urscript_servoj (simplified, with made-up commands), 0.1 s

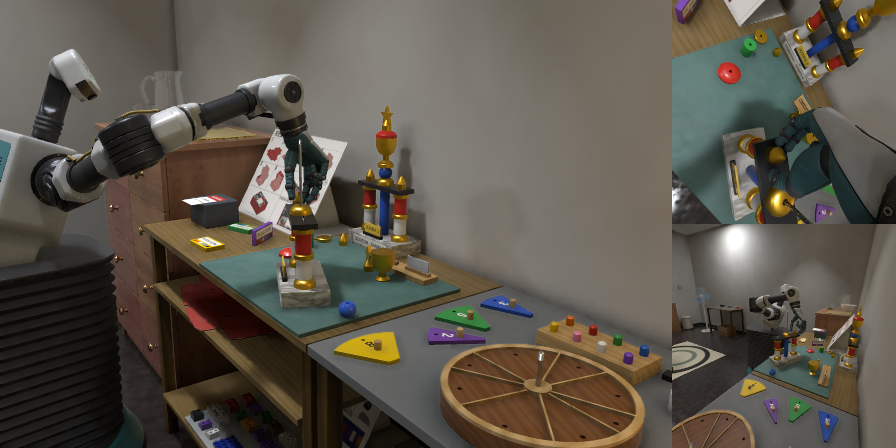R joints 36 111 91 106 -86 -11, 432 -592 924, -32 -19 -93, 93 11 -35, 31, tips 14 23 124, 24 70 125, 6 70 125, -10 41 63, -21 39 59. Torso joints 77. Base. Camera -404 -1550 1210, 68 69 -27, 71 -70 0
servoj([0.6342, 1.9385, 1.5839, 1.8444, -1.5056, -0.1901])
rq_move(172)
set_thumb([0.014, 0.023, 0.124])
set_index([0.024, 0.070, 0.125])
set_middle([0.006, 0.070, 0.125])
set_ring([-0.010, 0.041, 0.063])
set_little([-0.021, 0.039, 0.059])
set_torso([0.077])
set_base([0.000, 0.000, 0.0000])

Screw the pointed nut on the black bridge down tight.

servoj([0.6006, 1.9761, 1.5119, 2.0352, -1.4959, -0.7105])
set_thumb([0.014, 0.024, 0.124])
set_middle([0.006, 0.070, 0.126])
set_ring([-0.010, 0.041, 0.064])
set_little([-0.021, 0.040, 0.058])
set_base([0.000, 0.000, -0.0003])
